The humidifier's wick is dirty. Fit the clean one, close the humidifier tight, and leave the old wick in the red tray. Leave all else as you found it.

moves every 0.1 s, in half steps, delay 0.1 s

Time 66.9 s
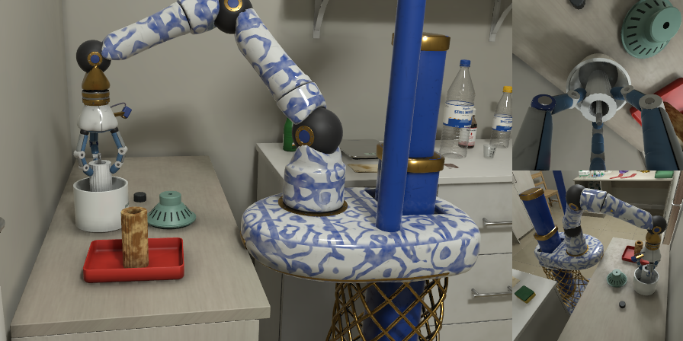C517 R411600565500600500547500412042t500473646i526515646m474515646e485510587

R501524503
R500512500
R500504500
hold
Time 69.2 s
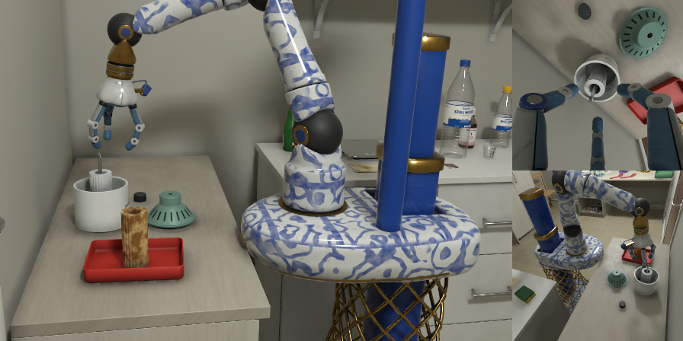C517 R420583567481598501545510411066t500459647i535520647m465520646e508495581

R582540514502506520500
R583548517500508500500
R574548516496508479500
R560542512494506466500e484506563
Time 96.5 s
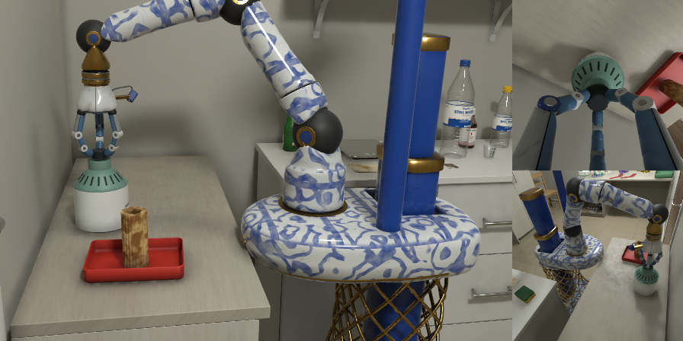C517 R411588565500600500520500402029t500478647i519511648m480512647e489505580

R500502500500532500500t500510495i485492492m513492493
R500502500500562500500t500513494i482490491m517490491
R500502500500590500500i483491491
R498502499500602500500m515491492
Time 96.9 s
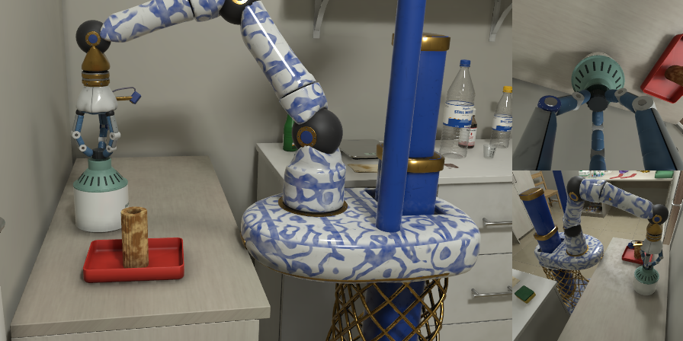C517 R411589565500600500494500400026t500480646i518511646m481511646e489504579

R498502499499606502500
R500502500499606502500
R500504500500606500500
R499502502500606500500
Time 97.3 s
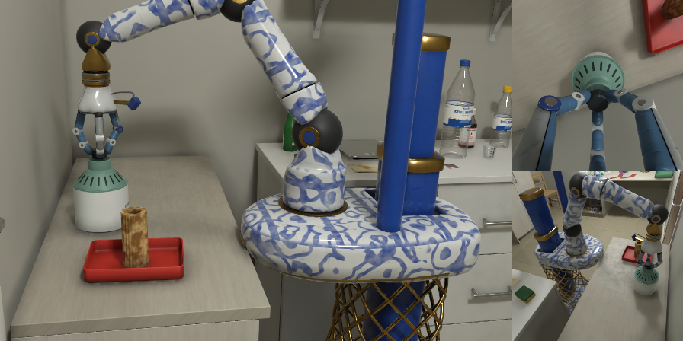C517 R411589564500600500427500431026t500479646i518510646m481511646e489503574

R499502502499606502500
R499504502499606502500
R499504502500606500500
R499502502498606499500
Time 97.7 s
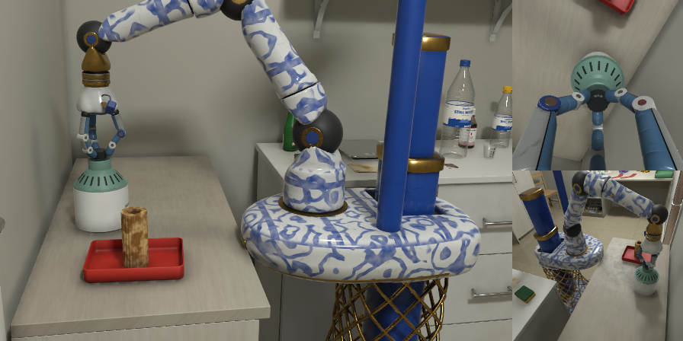C517 R411589564499600500400499502026t500480646i518510646m481511646e490502569

R499504502500606500500
R500504500500606500500
R500502500500606500500
R499502502500606500500
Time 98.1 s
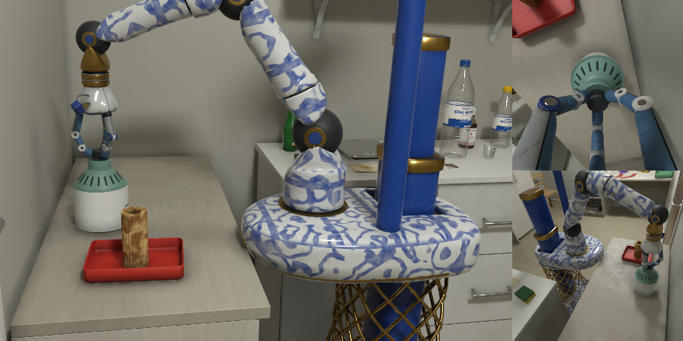C517 R411589564500600500429500571026t500479646i518510646m481511646e489502565

R500504500500606500500
R500504500500606500500
R502504501500608500500
R502504501500606500500
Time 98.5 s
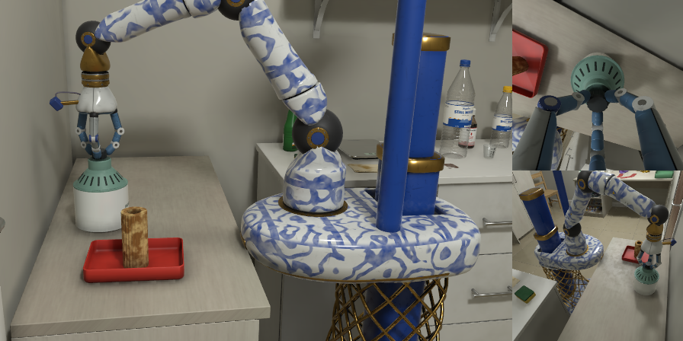C517 R411589564500600500499500600026t500479646i518510646m481511646e489502561

R500502500500606500500
R500504500500606500500
R500504500500606500500
R500504500500604500500
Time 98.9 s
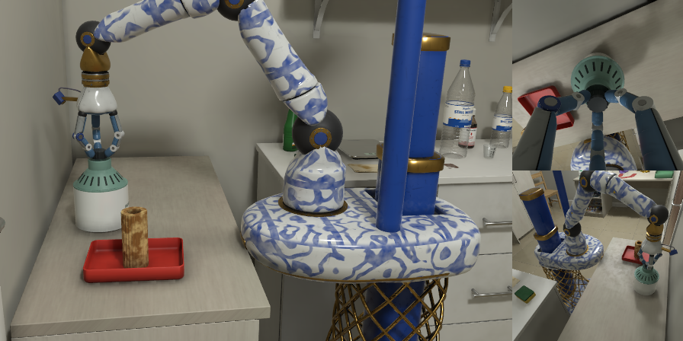C517 R411589565500600500569500572026t500480646i518511646m481511646e489502557

R500504500498598499500
R501502498500564500500
hold
hold
